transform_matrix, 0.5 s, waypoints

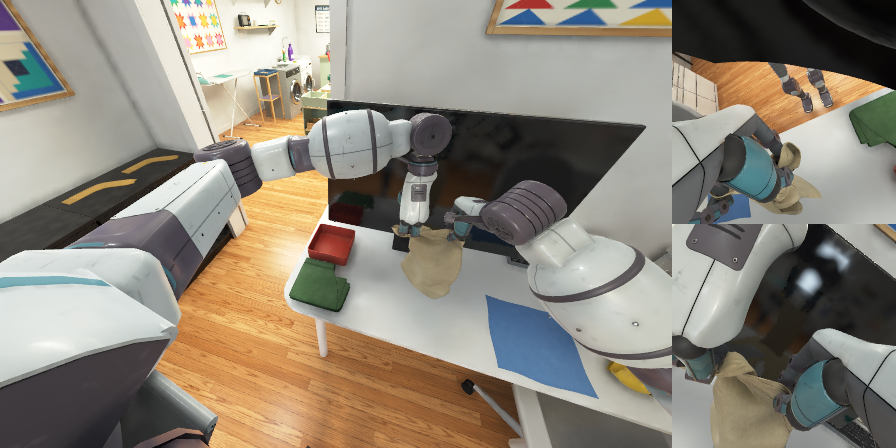R 629 -72 637, 14 2 -99, 97 18 14, 0, tips 26 54 150, 31 73 155, 6 65 151. L 616 58 642, 41 4 -91, 85 34 40, 0, tips 25 -58 150, 32 -76 156, 6 -62 150. Base. Head 25 43. Camera 100 36 1080, 66 31 -68, 43 -90 0
right matrix: -0.182 0.973 0.139 0.629 0.983 0.181 0.024 -0.072 -0.002 0.141 -0.990 0.637; gripper: 0.000; thumb: 0.026 0.054 0.150; index: 0.031 0.073 0.155; middle: 0.006 0.065 0.151
left matrix: -0.322 0.852 0.413 0.616 0.941 0.338 0.035 0.058 -0.109 0.399 -0.910 0.642; gripper: 0.000; thumb: 0.025 -0.058 0.150; index: 0.032 -0.076 0.156; middle: 0.006 -0.062 0.150
base: 0.000 0.000 0.000
head: 0.442 0.747

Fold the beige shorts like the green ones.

right matrix: -0.176 0.974 0.141 0.631 0.984 0.174 0.030 -0.076 0.005 0.144 -0.990 0.638; thumb: 0.025 0.078 0.139; index: 0.029 0.050 0.145; middle: 0.007 0.061 0.149
left matrix: -0.324 0.852 0.411 0.616 0.942 0.333 0.052 0.049 -0.092 0.404 -0.910 0.636; thumb: 0.022 -0.044 0.153; index: 0.029 -0.072 0.155; middle: 0.006 -0.073 0.154
